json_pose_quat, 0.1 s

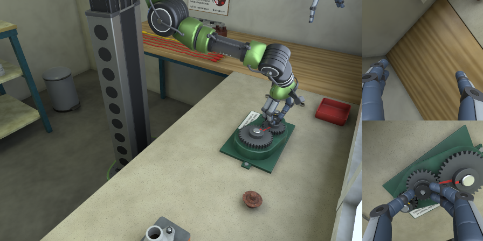R 603 -209 99, 0 0 -100, -69 -72 0, 28, tips 0 -24 145, 12 21 146, -12 22 146. L 746 412 313, 39 12 -91, -76 -52 -39, 126, tips 0 75 145, 12 -74 147, -12 -74 147. Base. Camera 534 -1003 629, -26 76 -60, 94 33 0
{"right": {"position": [0.603, -0.209, 0.099], "rotation": [0.001, -0.929, 0.371, 0.000], "gripper": 0.028, "thumb": [0.000, -0.024, 0.145], "index": [0.012, 0.021, 0.146], "middle": [-0.012, 0.022, 0.146]}, "left": {"position": [0.746, 0.412, 0.313], "rotation": [0.150, -0.859, 0.467, -0.144], "gripper": 0.126, "thumb": [0.000, 0.075, 0.145], "index": [0.012, -0.074, 0.147], "middle": [-0.012, -0.074, 0.147]}, "base": [0.000, 0.000, 0.000]}

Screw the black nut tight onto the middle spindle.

{"right": {"position": [0.603, -0.210, 0.104], "rotation": [0.000, -0.928, 0.373, 0.000], "gripper": 0.042, "thumb": [0.000, -0.031, 0.145], "index": [0.012, 0.030, 0.146], "middle": [-0.012, 0.029, 0.146]}}
